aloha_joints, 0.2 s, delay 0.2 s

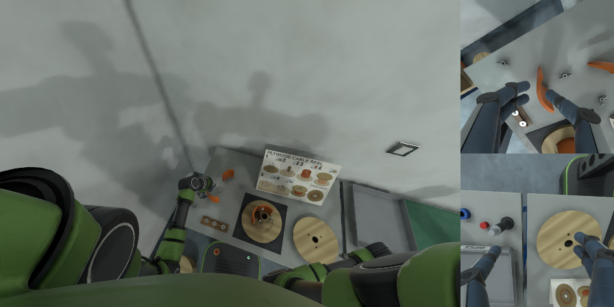R joints 67 -17 113 -18 -60 -151, 184 -543 189, 0 0 -100, 4 100 0, 116, tips 0 -67 145, 12 66 146, -12 66 147. L joints 4 -15 101 32 -60 124, 414 194 126, 0 1 -100, 74 -67 0, 24, tips 0 21 146, 12 -20 147, -12 -20 147. Torso joints 842. Base. Camera 102 11 1033, 55 9 -83, 15 -99 0
[0.069, -0.258, 1.766, 0.553, -1.047, 2.171, 0.19, 0.000, 0.021, 0.146, 0.012, -0.020, 0.147, -0.012, -0.020, 0.147, 1.174, -0.292, 1.976, -0.314, -1.054, -2.639, 0.92, 0.000, -0.067, 0.145, 0.012, 0.066, 0.146, -0.012, 0.066, 0.147, 0.842, 0.000, 0.000, 0.000]

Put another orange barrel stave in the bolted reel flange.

[0.075, -0.239, 1.697, 0.578, -1.016, 2.139, 0.19, 0.000, 0.021, 0.146, 0.012, -0.020, 0.147, -0.012, -0.020, 0.147, 1.174, -0.292, 1.976, -0.314, -1.053, -2.639, 0.92, 0.000, -0.067, 0.145, 0.012, 0.066, 0.146, -0.012, 0.066, 0.147, 0.842, 0.000, 0.000, 0.000]
